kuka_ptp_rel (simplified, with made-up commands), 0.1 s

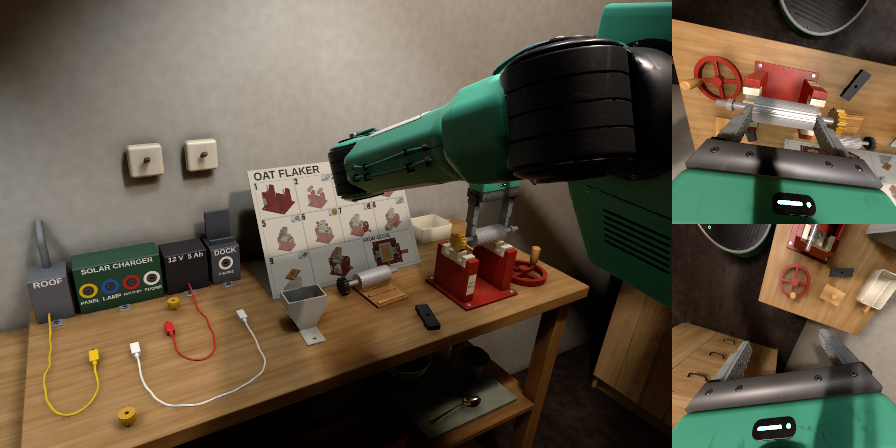R joints 98 55 -96 104 -85 90 -81, 579 -305 1193, 0 0 -100, 77 64 0, 100. L joints 66 10 -81 91 67 -94 88, 538 -57 1024, 0 0 -100, -17 98 0, 89. Torso joints 811. Base. Camera -281 598 1447, 86 -31 -40, -32 -95 3

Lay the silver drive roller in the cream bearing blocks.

L: PTP_REL {A1 -0.36, A2 -0.02, A3 -0.19, A4 -0.27, A5 -0.34, A6 0.35, A7 0.08}
L: GRIP(78.8)
